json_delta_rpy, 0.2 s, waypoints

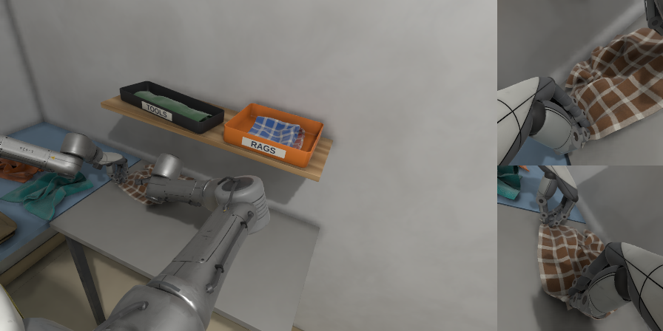R 687 162 40, 1 2 -100, 71 70 2, 0, tips 17 44 134, 25 55 136, 6 56 137, -11 51 132. L 700 364 16, 3 -3 -100, -99 16 -4, 0, tips 18 -46 132, 24 -59 135, 6 -58 134, -12 -55 132. Base. Camera 62 -352 752, 78 25 -57, 38 -91 13

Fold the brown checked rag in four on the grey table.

{"right": {"position": {"x": -2.2, "y": -3.9, "z": 4.3}, "thumb": {"thumb_x": 2.7, "thumb_y": 22.2, "thumb_z": -9.0}, "index": {"index_x": -3.6, "index_y": -13.7, "index_z": -5.8}, "middle": {"middle_x": -0.3, "middle_y": -9.0, "middle_z": -4.3}, "ring": {"ring_x": 0.0, "ring_y": -0.1, "ring_z": 0.0}}, "left": {"position": {"x": -1.8, "y": -0.7, "z": 7.7}, "rotation": {"roll": 0.2, "pitch": 0.2, "yaw": 0.2}, "thumb": {"thumb_x": 1.0, "thumb_y": -14.9, "thumb_z": -6.4}, "index": {"index_x": -1.0, "index_y": 12.0, "index_z": -4.0}, "middle": {"middle_x": -0.1, "middle_y": 2.6, "middle_z": -1.2}, "ring": {"ring_x": 0.0, "ring_y": 0.1, "ring_z": 0.0}}}
